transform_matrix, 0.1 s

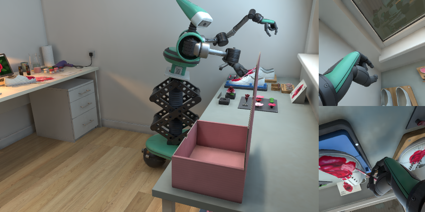R 512 5 73, 52 -85 -8, 45 35 -82, 0, tips 18 35 106, 20 53 108, 7 44 66, -10 42 59, -22 41 54. L 699 126 365, 35 0 -94, -94 1 -35, 13, tips 15 -27 124, 15 -67 125, 6 -43 74, -10 -40 66, -21 -39 60. Base. Camera 51 -1978 519, -10 94 -34, 99 10 -2
right matrix: -0.722 0.453 0.523 0.512 -0.393 0.354 -0.849 0.005 -0.569 -0.818 -0.078 0.073; gripper: 0.000; thumb: 0.018 0.035 0.106; index: 0.020 0.053 0.108; middle: 0.007 0.044 0.066; ring: -0.010 0.042 0.059; little: -0.022 0.041 0.054
left matrix: -0.012 -0.938 0.348 0.699 -1.000 0.014 0.002 0.126 -0.007 -0.348 -0.938 0.365; gripper: 0.013; thumb: 0.015 -0.027 0.124; index: 0.015 -0.067 0.125; middle: 0.006 -0.043 0.074; ring: -0.010 -0.040 0.066; little: -0.021 -0.039 0.060
base: 0.000 0.000 0.000

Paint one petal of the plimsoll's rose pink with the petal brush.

right matrix: -0.709 0.481 0.515 0.509 -0.364 0.376 -0.852 0.001 -0.604 -0.792 -0.091 0.078; thumb: 0.019 0.037 0.105; index: 0.020 0.050 0.106
left matrix: -0.012 -0.937 0.348 0.699 -1.000 0.014 0.003 0.126 -0.007 -0.348 -0.937 0.365; gripper: 0.014; index: 0.015 -0.067 0.126; middle: 0.006 -0.044 0.073; little: -0.022 -0.039 0.059
